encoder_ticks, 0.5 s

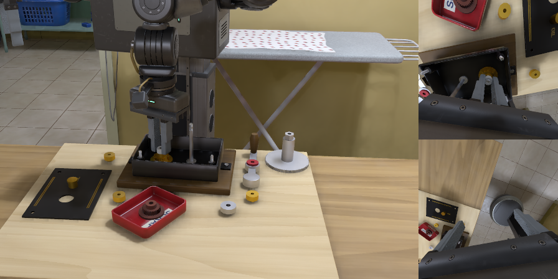R joints 144 23 -126 114 -59 40 -136, 458 -192 1137, 1 1 -100, -73 -68 -1, 110. L joints 108 20 -112 102 -71 13 155, 520 156 945, 0 0 -100, -28 -96 0, 15. Torso joints 710. Base. Camera 1326 458 1390, -87 -22 -45, -25 97 1
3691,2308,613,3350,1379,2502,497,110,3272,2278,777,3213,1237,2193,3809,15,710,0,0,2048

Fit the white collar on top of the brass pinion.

3691,2309,613,3351,1379,2501,498,110,3272,2279,778,3216,1236,2192,3812,27,710,0,0,2048
